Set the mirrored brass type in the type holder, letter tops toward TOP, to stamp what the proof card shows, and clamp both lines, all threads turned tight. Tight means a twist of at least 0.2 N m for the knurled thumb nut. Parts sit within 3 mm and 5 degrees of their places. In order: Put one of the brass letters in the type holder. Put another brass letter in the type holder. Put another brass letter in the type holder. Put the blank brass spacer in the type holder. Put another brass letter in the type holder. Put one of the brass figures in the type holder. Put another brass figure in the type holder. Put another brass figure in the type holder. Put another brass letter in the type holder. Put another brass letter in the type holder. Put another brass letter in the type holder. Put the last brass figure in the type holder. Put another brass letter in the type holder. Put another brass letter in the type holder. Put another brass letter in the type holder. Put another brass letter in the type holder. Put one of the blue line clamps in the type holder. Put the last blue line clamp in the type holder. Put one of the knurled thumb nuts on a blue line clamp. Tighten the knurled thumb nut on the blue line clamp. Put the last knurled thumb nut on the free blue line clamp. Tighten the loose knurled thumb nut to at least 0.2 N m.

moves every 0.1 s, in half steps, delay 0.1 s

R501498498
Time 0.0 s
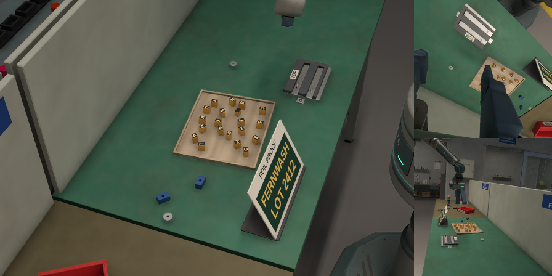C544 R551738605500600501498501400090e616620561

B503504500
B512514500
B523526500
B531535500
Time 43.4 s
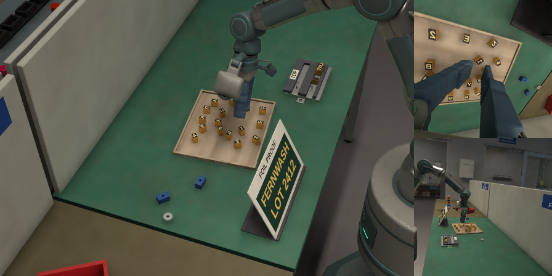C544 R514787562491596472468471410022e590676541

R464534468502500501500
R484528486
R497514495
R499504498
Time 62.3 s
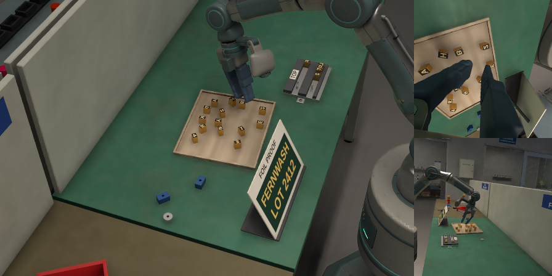C544 R517784575523593472556464425022e577688549

R392502430505526505500
R394506429505526505500
R397512433505526505500
R415524444505524505500
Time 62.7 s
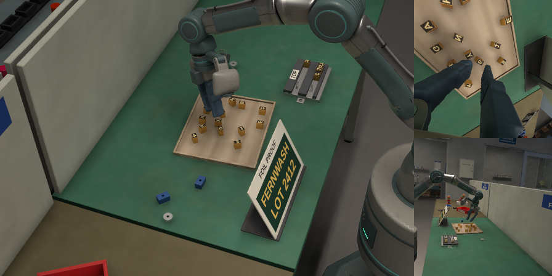C544 R497785563517595472544467416022e567695544

R435534458505522505500
R462534475503516505500
R482528488501512504500
R495516497
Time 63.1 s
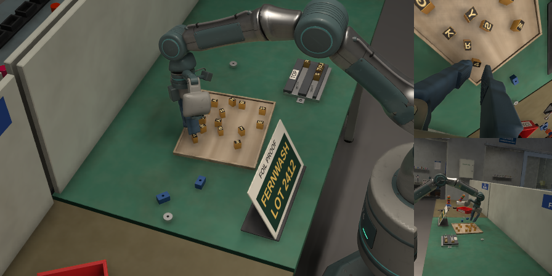C544 R485792555511596473533471410022e562699542

hold
hold
hold
hold
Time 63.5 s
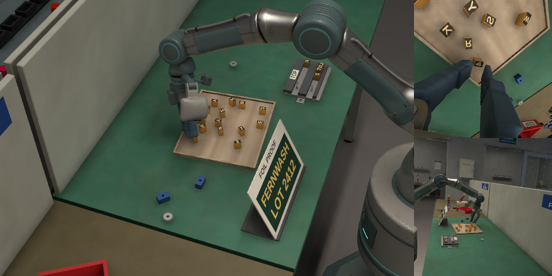C544 R484793555510596473531471410022e562700542

hold
R502506493
R504514491
R504520493
R503518497
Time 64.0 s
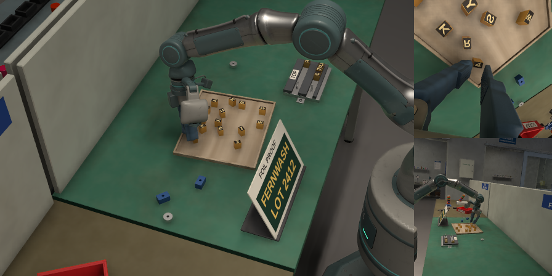C544 R485797554510596473531471410022e561700542

R502514499
R501506502
hold
hold
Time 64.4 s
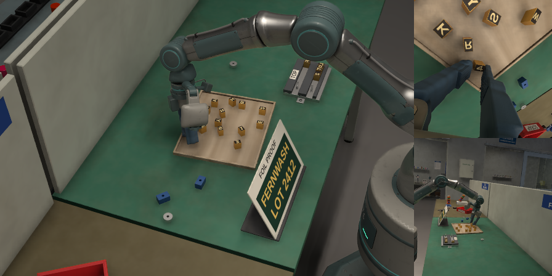C544 R484798555510596473531471410022e561701542

hold
R501498498501500502491
hold
hold
hold
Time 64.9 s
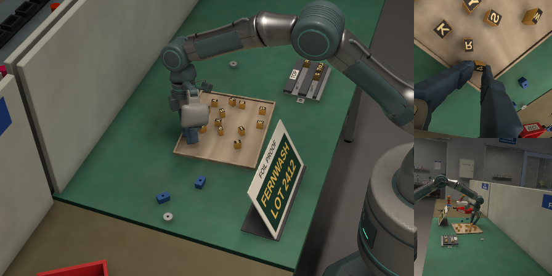C544 R484799555509596473531471410018e561701542

R502498499500500500492
hold
hold
hold
R501488498
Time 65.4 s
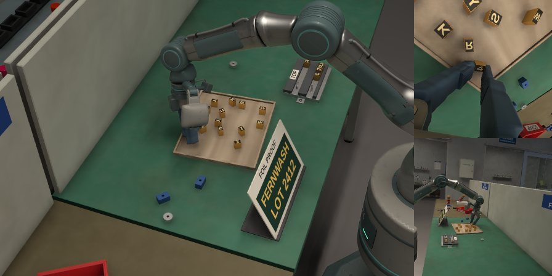C544 R484799555509596473531471410018e561701542

R503474497
R506456500502496499500
R516446506500492500500
R541446522500486500500
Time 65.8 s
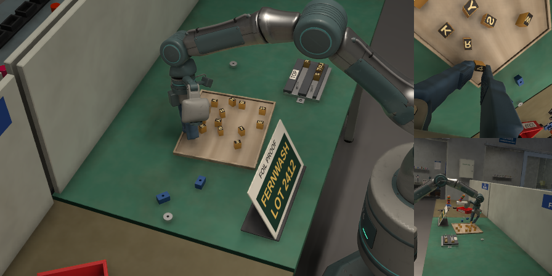C544 R486791555510596473534472410018e563698542

R569456539500482500500
R589470553500478500500
R601484558499476498500
R606492562499474498500
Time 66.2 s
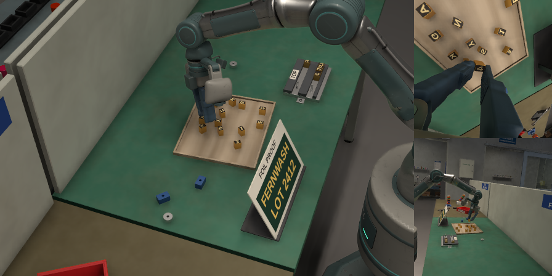C544 R502785565514596475547471416018e573689544

R606496562502474499500
R608498564502474499500
R608496562501474498500
R607496564501474498500
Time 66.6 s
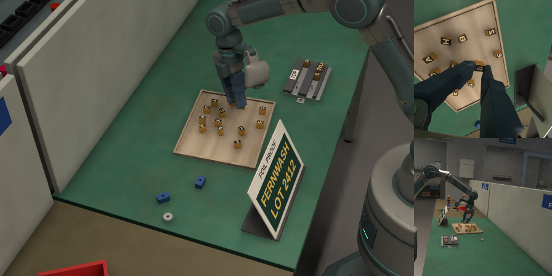C544 R527785581518596478563471428018e585682548

R607498564501474498500
R607498564500474500500
R607496564500474500500
R607496564502474499500
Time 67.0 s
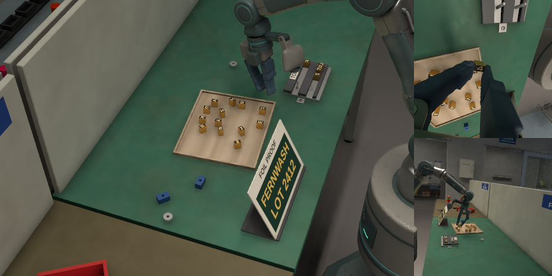C544 R546785592521596481574472439018e595677551

R608498564501474498500
R607500564501474498500
R604502563501474498500
R591508554502476499500
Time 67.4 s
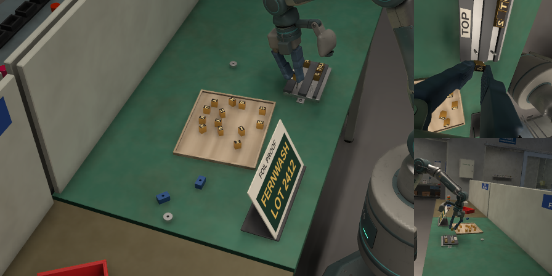C544 R568786606525596485584471454018e604675554

R572512545502478499500
R550516530502484499500
R528516517502488499500
R514510507
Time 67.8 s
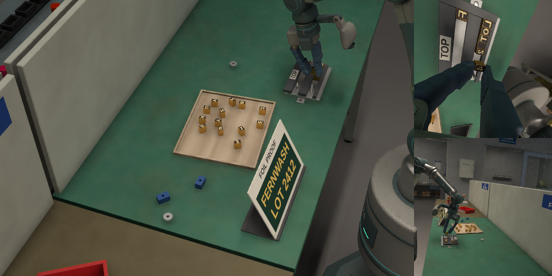C544 R579789613526596489589471465018e607674556

hold
hold
hold
R500504500
R502512499500502500500
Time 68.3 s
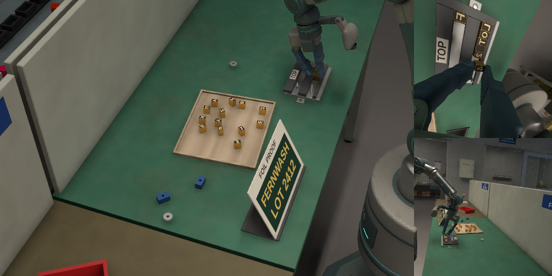C544 R579790613527596489589471465018e607675557

R502518499
R501516498
R501514498
R502512499
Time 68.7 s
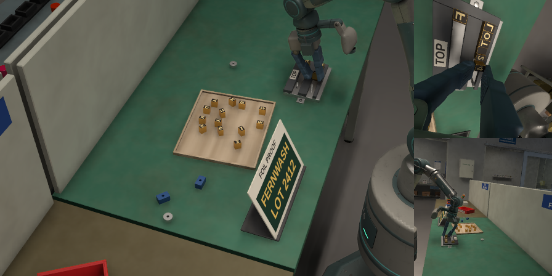C544 R579794614527596489589471465018e606676559

R503510503
R503508503
R501508502
R502506501
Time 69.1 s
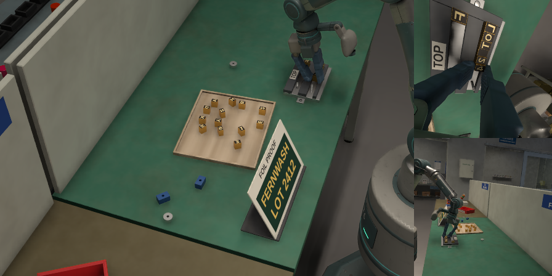C544 R579796614527596489589471465018e605677560

hold
hold
hold
R502498499502500499510
R502498499502500499504
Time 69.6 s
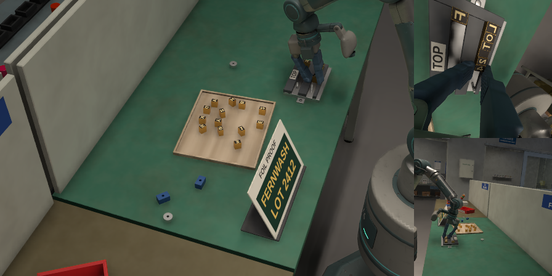C544 R579797614527596489589471465018e605677560

hold
hold
hold
hold
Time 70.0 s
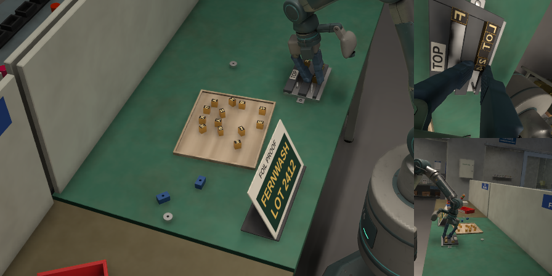C544 R579796614527596490589471464021e605677560

R502498499
R502494499
R502486499
R503476497
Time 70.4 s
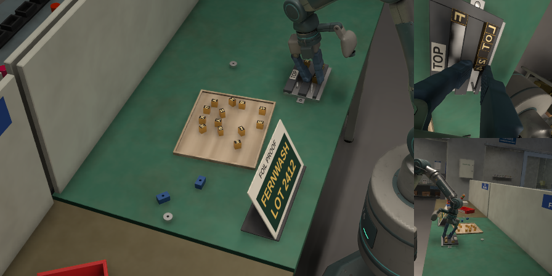C544 R579796614527596489589471465022e606677559

R498464494500502500500
R489452489500506500500
R467452472500512500500
R443462449500520500500
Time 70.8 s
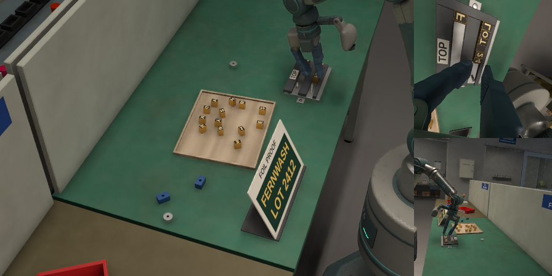C544 R575786610526596488587471459022e607674555

R421478430500526500500
R408490421500528500500
R404496414498530501500
R404498412498532501500
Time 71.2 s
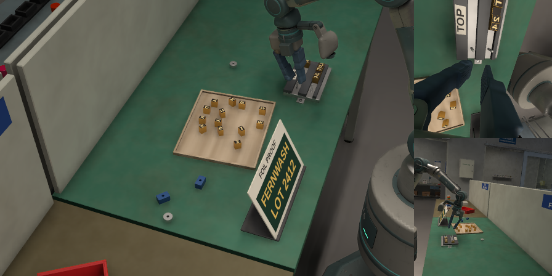C544 R558784596524596484578471444022e601674550

R404500412498532501500
R404498412499530502500
R403500410501530502500
R405504410501532502500
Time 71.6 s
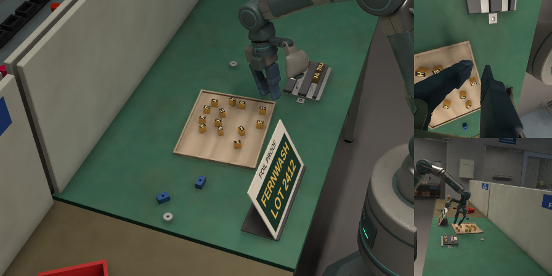C544 R538785578520596480564471428022e593676545

R414516420499530502500
R433528435499528502500
R454534454498524501500
R476532473499518502500
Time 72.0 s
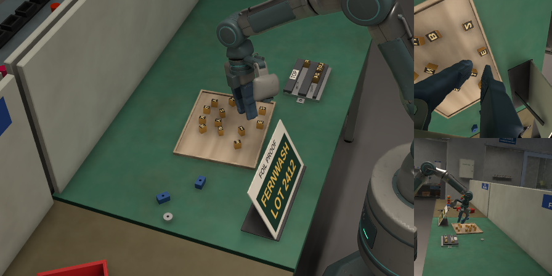C544 R523790565516596476548471417022e585679542

R492524488499510502500
hold
hold
hold
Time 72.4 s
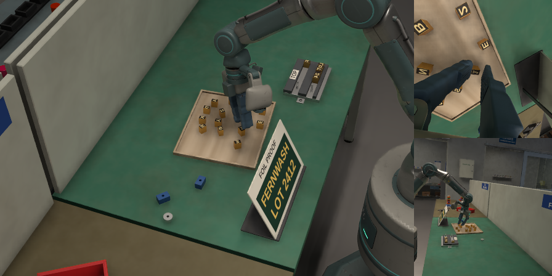C544 R522793563514596475545471415022e584680543

R503508497
R505516495
R503520495
R501518496
R502514499
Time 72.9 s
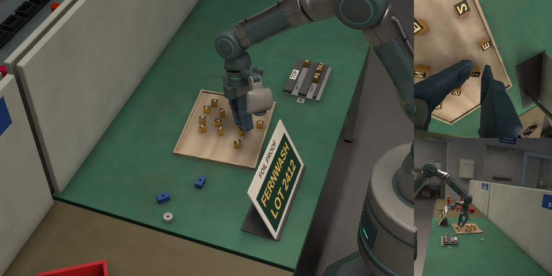C544 R523797563514596475545471416022e583681543

R501508502
hold
hold
R501498498500500500491
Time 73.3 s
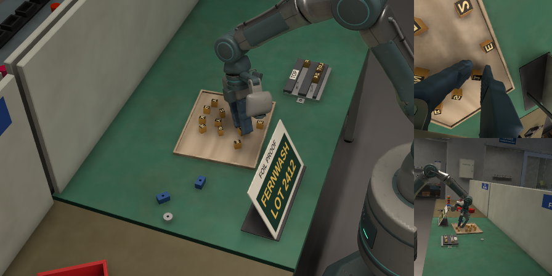C544 R522798563514596475545471416022e582682544

hold
hold
hold
hold
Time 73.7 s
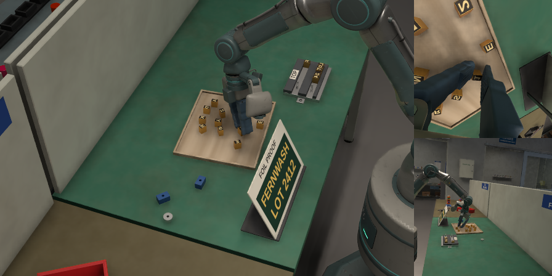C544 R522799563514596474545471416018e582682544

R502496499500500500492
hold
hold
hold
R501488498
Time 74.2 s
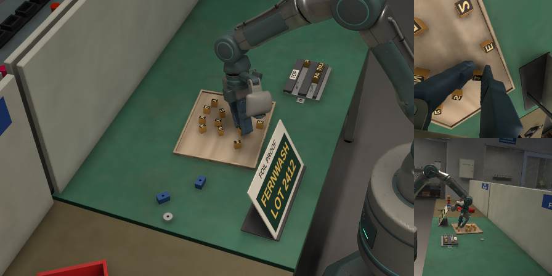C544 R522798563514596474545471416018e582682544

R501478498501502502500
R504460499502512501500
R509450504500526500500
R528448517500548500500
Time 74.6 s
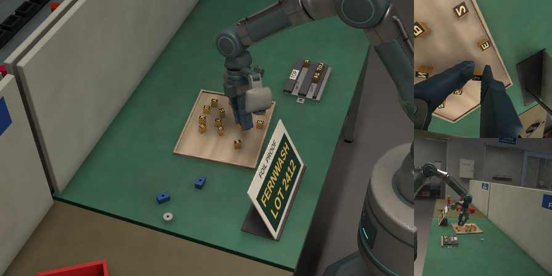C544 R523790564510596473534471410018e586679542

R547456535500566500500
R563466549500580500500
R572480559500588500500
R575492563499590498500
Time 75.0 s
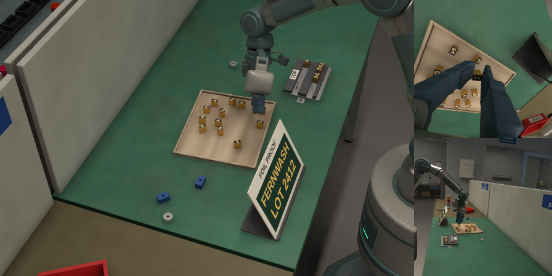C544 R537785575493596472478471407018e600672543

R574496565501590498500
R572498568501590498500
R573496569502590499500
R574498573502592499500
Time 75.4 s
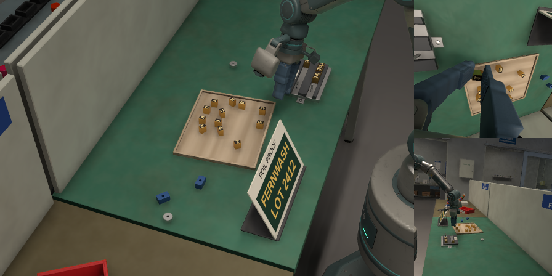C544 R549785587479595479431470434018e613668543

R574498573503592497500
R574500575503590497500
R574502573501590498500
R566508567501584498500
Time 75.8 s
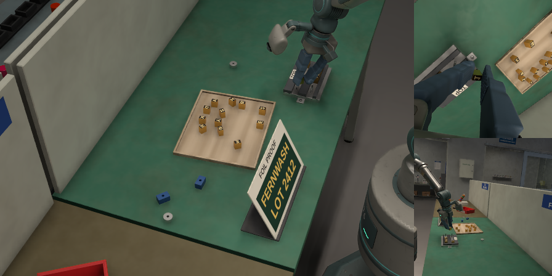C544 R566786605471596498404471499018e621665542

R552512554501576498500
R533516537503558497500
R518516520504538499500
R508508508502518499500
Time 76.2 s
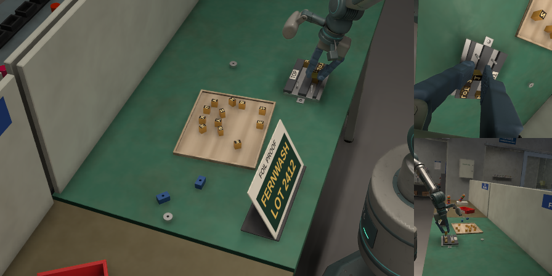C544 R572789612473596509410471532018e623665543

hold
hold
R499498498
hold
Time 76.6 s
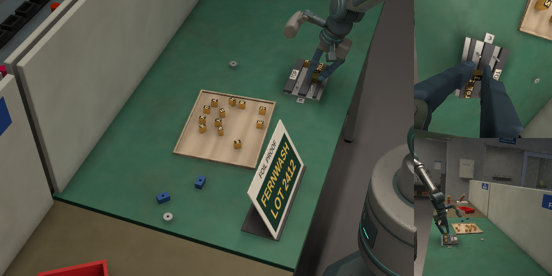C544 R573789612473596510411471535018e623665543

R499506498
R501512498500502500500
R501518498
R501516498
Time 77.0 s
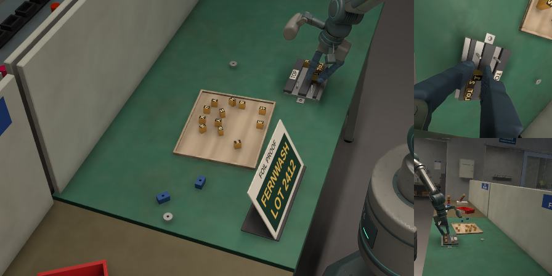C544 R572792612473596510411471536018e622666544

R502516499
R502512499
R502508501
R505506503
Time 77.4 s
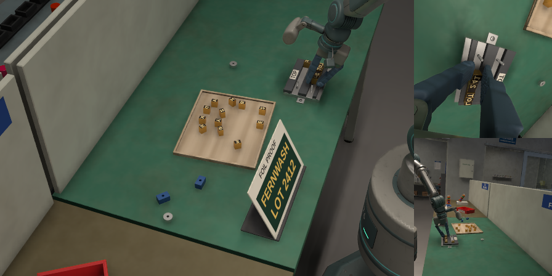C544 R572795613473596510411471535018e621667546

R504506501
R504504499
hold
R502500499500500500504
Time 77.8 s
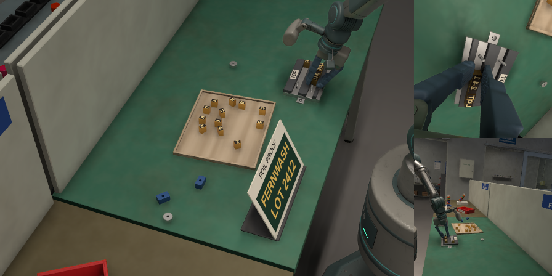C544 R573797613473596510411471535018e620667548

hold
hold
hold
hold
R502498499502500499510
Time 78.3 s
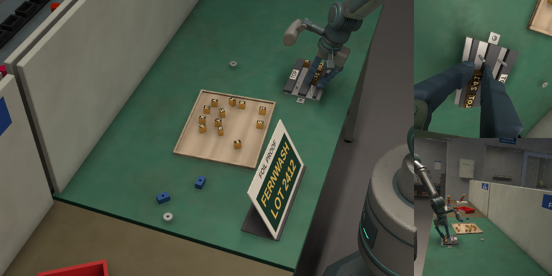C544 R573797613473596510411471535019e620667548

R502498499502500499504
hold
hold
R501498498
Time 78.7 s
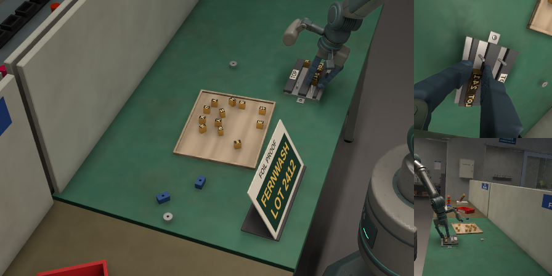C544 R573796613474596511411472535021e620667547

R499494498
R499486498
R501478498
R498466494
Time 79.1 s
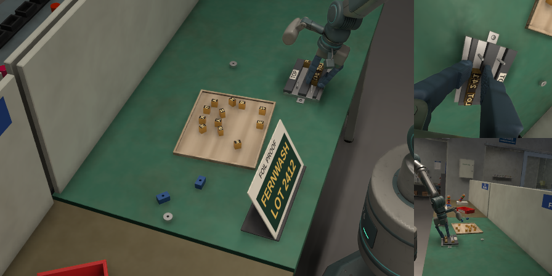C544 R573794613474596511411472535022e621667546

R491454490
R474450474500498500500
R452462453
R432476433500496500500
